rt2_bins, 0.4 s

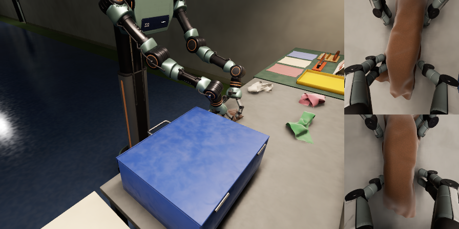R 607 -42 844, 11 38 -92, 99 -2 11, 70, tips 0 -45 145, 12 43 146, -12 43 146. L 610 63 849, 12 -38 -92, -99 -3 -12, 68, tips 0 45 145, 12 -43 146, -12 -38 145. Base. Camera 941 -916 1458, -51 67 -54, 79 61 0

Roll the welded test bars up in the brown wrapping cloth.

0 129 128 128 128 128 128 113 128 129 128 128 127 128 128 126 128 128 128 128 128 128 128 96 128 127 128 128 129 128 128 126 128 128 128 128
